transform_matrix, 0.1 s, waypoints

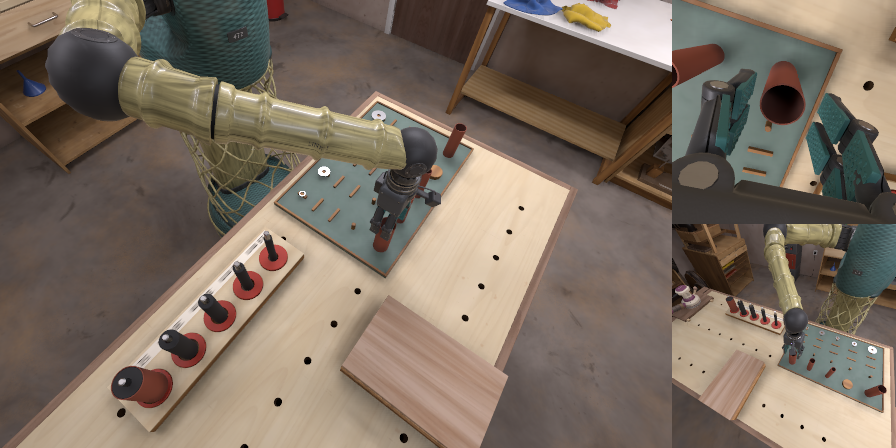R 854 -11 1041, 0 0 -100, 26 -97 0, 59. Base. Camera 1072 -382 1697, -37 35 -86, 63 78 4
matrix: 0.966 0.260 -0.001 0.854 0.260 -0.966 0.003 -0.011 0.000 -0.003 -1.000 1.041; gripper: 0.059
base: 0.000 0.000 0.000

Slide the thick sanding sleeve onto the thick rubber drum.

matrix: 0.970 0.245 -0.002 0.854 0.245 -0.970 0.001 -0.012 -0.002 -0.001 -1.000 1.031
